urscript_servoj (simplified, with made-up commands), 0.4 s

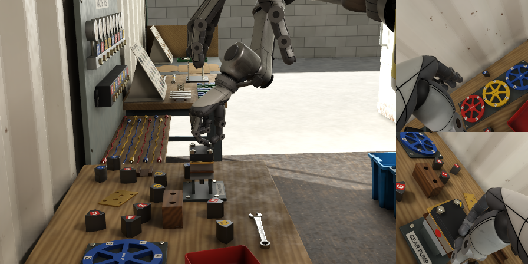R joints 78 77 -119 128 10 -33 89, 528 -253 974, -1 -1 -100, 89 46 -1, 0, tips 18 39 123, 19 62 124, 7 47 76, -11 44 67. L joints 84 102 -66 121 -92 67 -136, 498 342 1266, 0 0 -100, -100 0 0, 104, tips 9 10 133, 25 -112 135, 6 -113 135, -11 -113 131. Torso joints 832. Base. Camera 571 1071 1349, -1 -97 -25, -100 2 -2
right: servoj([1.3580, 1.3477, -2.0704, 2.2328, 0.1817, -0.5739, 1.5521])
right: rq_move(255)
right: set_thumb([0.018, 0.039, 0.123])
right: set_index([0.019, 0.062, 0.124])
right: set_middle([0.007, 0.047, 0.076])
right: set_ring([-0.011, 0.044, 0.067])
left: servoj([1.4723, 1.7845, -1.1520, 2.1204, -1.6050, 1.1720, -2.3690])
left: rq_move(0)
left: set_thumb([0.009, 0.010, 0.133])
left: set_index([0.025, -0.112, 0.135])
left: set_middle([0.006, -0.113, 0.135])
left: set_ring([-0.011, -0.113, 0.131])
set_torso([0.832])
set_base([0.000, 0.000, 0.0000])

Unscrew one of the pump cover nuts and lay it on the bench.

right: servoj([1.6514, 1.1963, -2.4399, 1.8807, 0.0937, 0.3266, 1.0346])
right: set_thumb([0.020, 0.054, 0.117])
right: set_index([0.021, 0.050, 0.119])
right: set_middle([0.007, 0.047, 0.074])
right: set_ring([-0.011, 0.045, 0.064])
left: servoj([1.4712, 1.7810, -1.1533, 2.1181, -1.6076, 1.1719, -2.3686])
set_base([0.000, 0.000, -0.0001])
